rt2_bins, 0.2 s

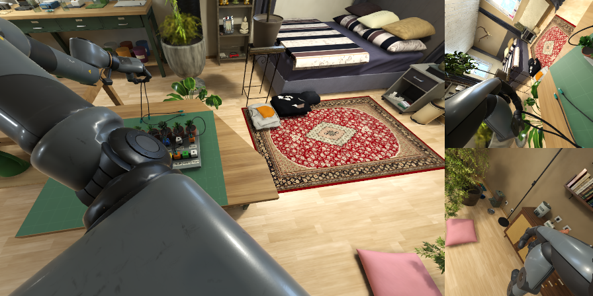R 391 -338 298, -1 0 -100, -20 -98 0, 28, tips 17 16 108, 27 77 109, 6 44 75, -13 40 67. L 329 764 241, 22 36 -91, -96 26 -14, 0, tips 17 -39 108, 24 -51 109, 6 -45 63, -14 -43 56. Base. Head 43 54. Camera 103 50 622, 42 40 -81, 68 -73 0

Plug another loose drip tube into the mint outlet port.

0 128 128 128 128 128 128 181 128 128 128 128 128 128 128 128 128 128 128 128 119 139 161 136 120 130 255 128 128 128 128 128 128 128 128 128 128 128 128 128 128 128 128 128
